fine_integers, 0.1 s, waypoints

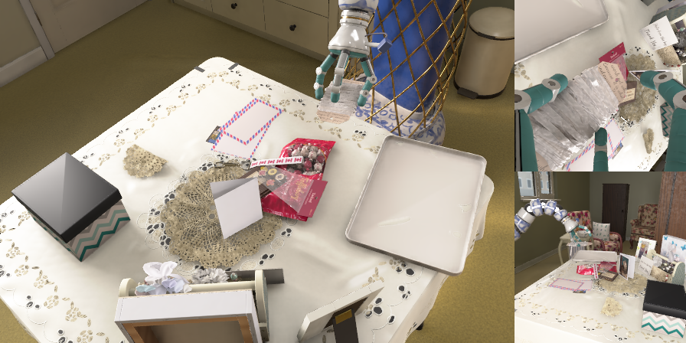R 705 448 188, 54 33 -77, 79 -52 33, 95, tips 0 -51 148, 51 30 147, -48 29 147. Camera 1304 1035 870, -35 -58 -74, -79 60 -9
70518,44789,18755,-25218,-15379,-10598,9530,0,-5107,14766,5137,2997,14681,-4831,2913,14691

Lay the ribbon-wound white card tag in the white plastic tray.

68885,56371,18200,-24005,-16342,-10594,8049,0,-4657,14790,5163,3020,14679,-4437,2369,14699
